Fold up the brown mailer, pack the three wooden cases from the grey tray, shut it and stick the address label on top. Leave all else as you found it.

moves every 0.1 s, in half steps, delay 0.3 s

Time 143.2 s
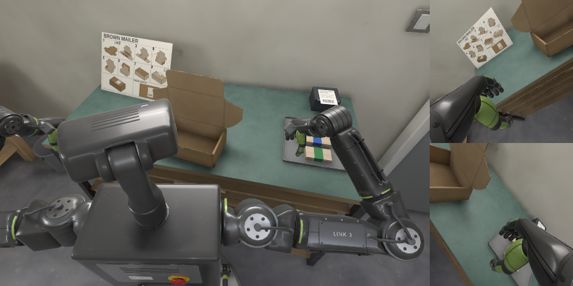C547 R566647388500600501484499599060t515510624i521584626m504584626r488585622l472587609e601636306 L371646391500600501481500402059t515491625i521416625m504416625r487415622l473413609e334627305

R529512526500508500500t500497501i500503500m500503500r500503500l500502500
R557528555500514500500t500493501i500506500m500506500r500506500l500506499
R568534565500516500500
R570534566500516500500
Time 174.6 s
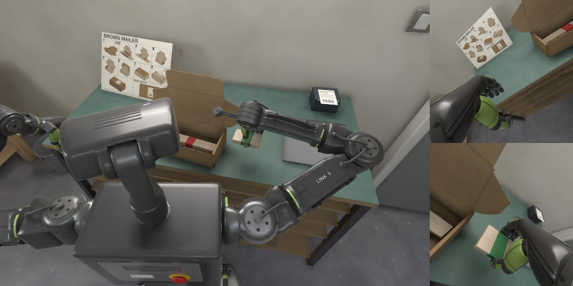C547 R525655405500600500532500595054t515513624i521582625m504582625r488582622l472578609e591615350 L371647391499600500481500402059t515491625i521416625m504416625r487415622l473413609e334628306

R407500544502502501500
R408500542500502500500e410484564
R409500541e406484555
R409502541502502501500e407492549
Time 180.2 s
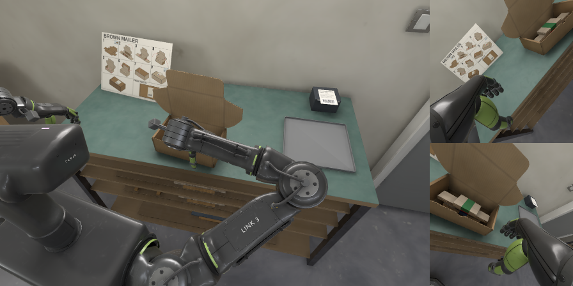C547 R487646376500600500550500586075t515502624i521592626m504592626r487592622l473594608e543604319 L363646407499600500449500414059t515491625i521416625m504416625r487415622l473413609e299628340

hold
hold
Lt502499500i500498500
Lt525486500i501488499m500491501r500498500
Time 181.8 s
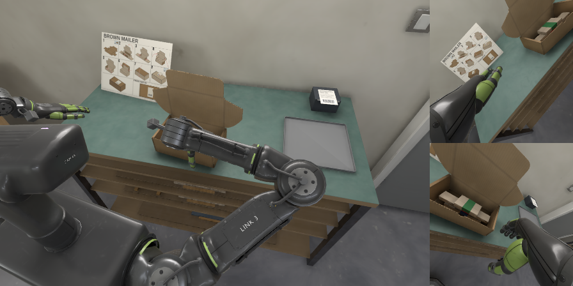C547 R486646376500600500550500586074t517503625i521592625m504592626r487592622l473594608e543604320 L362647408500600500449500414030t557397574i527357597m504347602r482355597l460378585e298628340

Rt492567457i503520485m501533483r496537479l490525480
Rt481540473i502509492m501515489r497522483
Rt489514490i501507493m500507493r499509490l497508491
Rt493504498m500505494 Lt498499500
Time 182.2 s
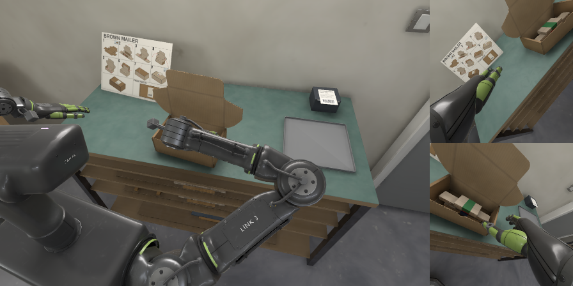C547 R486646376500600500550500586047t577576592i525634606m504642612r484629611l465610599e543604320 L362647408500600500449500414030t557397575i527357597m504347602r482355597l460378585e298628340

Rt496502500l499503496
Rt496502501 L506498501499498497500
Rt498501500 L516498508500496491500t501500500
L528498515500494487500
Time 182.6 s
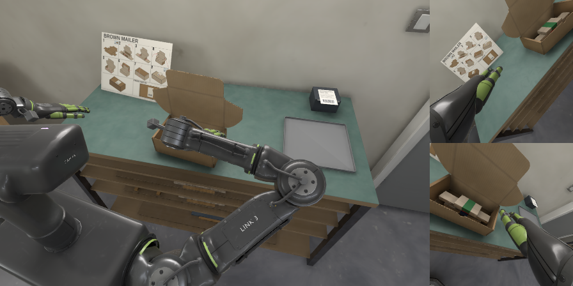C547 R486646376500600500550500586030t558602575i527643598m504652603r483644598l461620588e543604320 L362647408500600500449500414030t557397575i527357597m504347602r482355597l460378585e298628340

Rt501500499 L542496519501490480500e505492512
Rt500500499 L553496523500488473500t499500500e507490517
L563496526499488468500t498499500e508494520
L571494528496486460500e508498524
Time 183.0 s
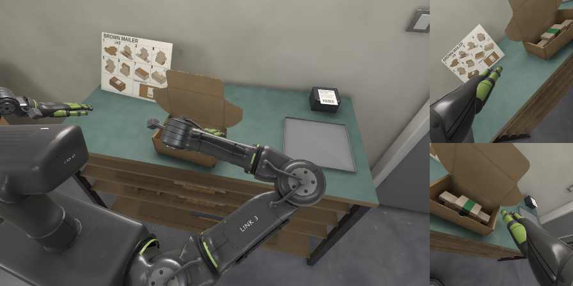C547 R486646376500600500550500586029t555604575i527643597m504653602r483644597l461621588e543604320 L366647410508600501453504412030t557397574i527357597m504347602r482355597l460378585e299628341

L576494526493486453500t499500500e510502523
L579492525490486450500e510506523
L577492520487486448500e510510523
R501498498 L573488516484486444500t500499500
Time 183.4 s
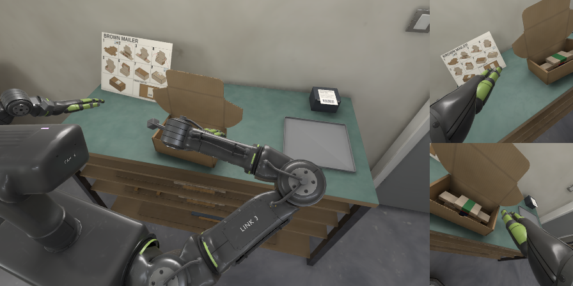C547 R486646376500600500550500586029t555604574i527643597m504653602r483644597l461621588e543603320 L384645418538592501467514407029t556396574i527357597m504347602r482355597l460378585e301627348

L565486514482488443500
L557486512479490446500
L547486509479490449500e508520515
L537488506479492453500e504518509
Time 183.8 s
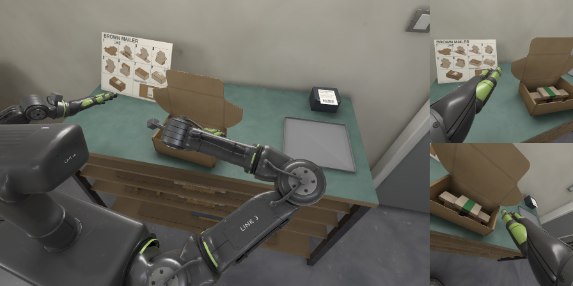C547 R486646376500600500550500586029t555604574i527643597m504653602r483644597l461621588e543603320 L401643422572569497483514402029t556396574i527357597m504347602r482355597l460378585e303630354

Re502502501 L528488503481494459500e505522507
L519486503484494467500e504520505
L512492502484496469500e504520502
L508496502491498479500
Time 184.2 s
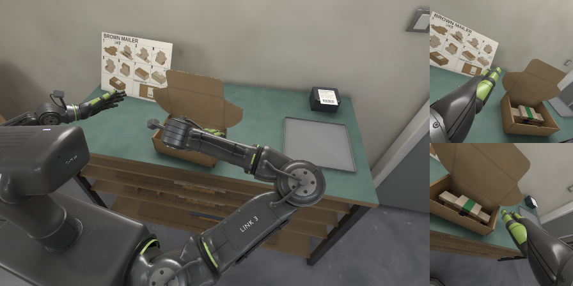C547 R486646376500600500550500586029t555604574i527643597m504653602r483644597l461621588e543604320 L409640424590542494491505401029t556396574i527357597m504347602r482355597l460378585e304633356

hold
hold
L502498496500500500500
hold
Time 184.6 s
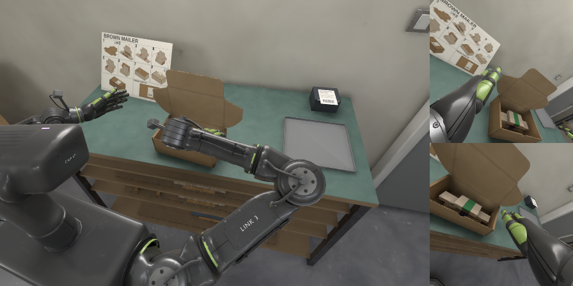C547 R486646376500600500550500586029t555604574i527643597m504653602r483644597l461621588e543604320 L412638425597524494494498400029t556396574i527357597m504347602r482355597l460378585e305637357

L501498498
hold
R498500499501500503500
R496504500501498507500
R492506503501496512500
R488508505500496518500e513528498
R486510506501496523500e515538497
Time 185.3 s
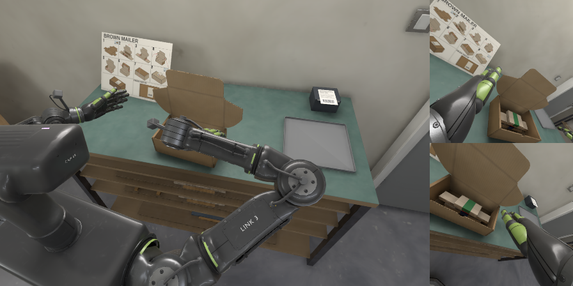C547 R486646376499600500550500586029t555604574i527643597m504653602r483644597l461621588e543604320 L412637425597524494494498400029t556396574i527357597m504347602r482355597l460378585e305637357

R483512507503494529500e518544491
R483510507504494531500e520550488
R485508508505496534500e519554485
R486506510505498539500e519558481
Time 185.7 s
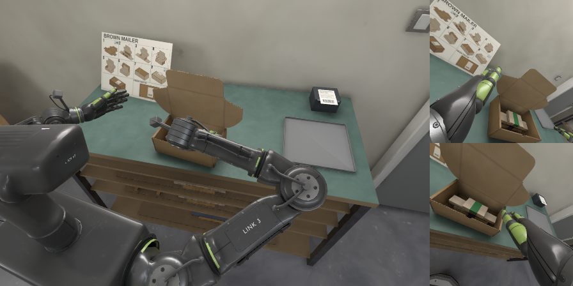C547 R483648378487599500547506588029t555604574i527643597m504653602r483644597l461621588e545610319 L412637425597524494494498400029t556396574i527357597m504347602r482355597l460378585e305637357

R492502511508498540500e518562473
R498498512510500541500e519570467
R505496512512504542500e517566459 Le502504501
R514496512513506540500e516564452
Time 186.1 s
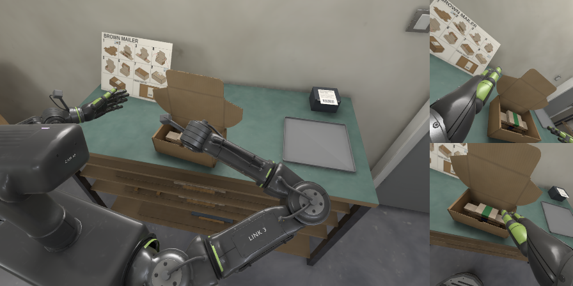C547 R477650381458591502540517590029t555604574i527643597m504653602r483644597l461621588e551625315 L412638425597524494494498400029t556396574i527357597m504347602r482355597l460378585e305637357

R525492513514508539500e515558445
R535490511514512539500e510554442
R542488511516514535500e507546438
R550490508518516530500e505538435
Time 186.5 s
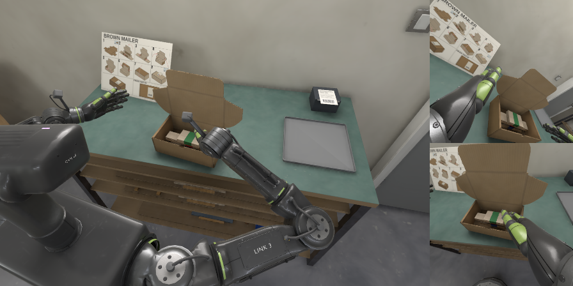C547 R478649384435575509537521591029t555604574i527643597m504653602r483644597l461621587e553636308 L412637425597524494494498400029t556396574i527357597m504347602r482355597l460378585e305637357

R556492505518518525500e504532432
R560490502518518523500e501526433
R562488498518516518500l500500499e499514436
R561490496517516515500e498506438
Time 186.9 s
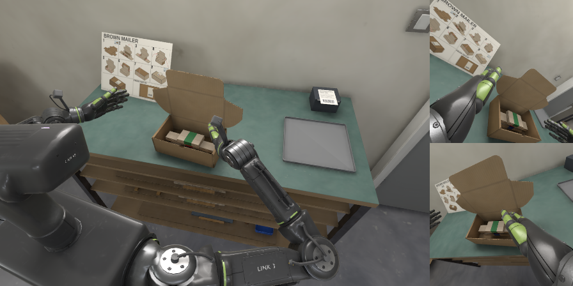C547 R488646387418552526541520589029t555604574i527643597m504653602r483644597l461622587e556647291 L412638425597524494494498400029t556396574i527357597m504347602r482355597l460378585e305637357

R556490493516516513500e496500446
R551490493516516508500l500500499e496496451
R547490493513514505500l499503496e497492458
R540488492512510502500e497490462
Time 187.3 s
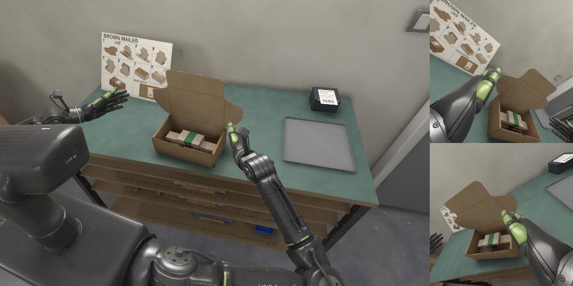C547 R501643388417536542550515585029t555604574i527643597m504653602r483644597l461620589e555649278 L412637425597524494494498400029t556396574i527357597m504347602r482355597l460378585e305637357

R536488492511508501500e497486467
R531490493509508500500e498484474
R523490494509506500500e499486477
R519490494507504499500e499490481
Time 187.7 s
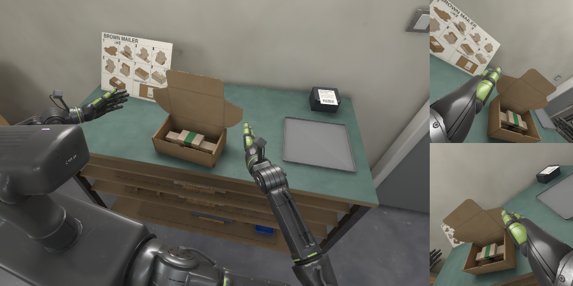C547 R511641387420529552557509582029t555604574i527643597m504653602r483644597l461620589e555648271 L412637425597524494494498400029t556396574i527357597m504347602r482355597l460378585e305637357

R513492496504504500500
R508496497
hold
R503498499501500498500
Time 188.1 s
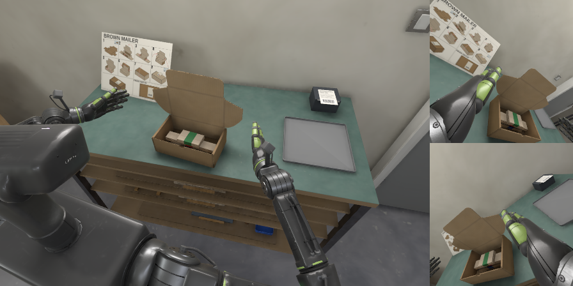C547 R517638386423525558561503579029t555604574i527643597m504653602r483644597l461620589e555644265 L412637425597524494494498400029t556396574i527357597m504347602r482355597l460378585e305637357

hold
hold
R503492538497498505500 L523492530496502500500e531550541
R506486575494496508500 L547486561491504500500
